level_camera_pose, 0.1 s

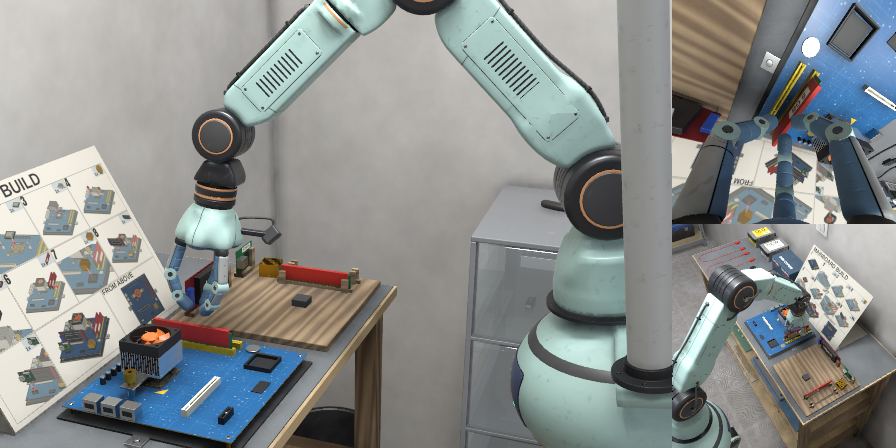R -199 520 1168, -17 98 -9, -36 -15 -92, 18, tips 0 -17 146, 15 9 147, -14 9 147. Base. Camera 605, 0 32 95, 100 0 0
R450630542483598491464485408018t500500500i500500500m500500500 B500500500

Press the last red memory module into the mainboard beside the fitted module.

R457629551486599493465488407020i500500501m499500500
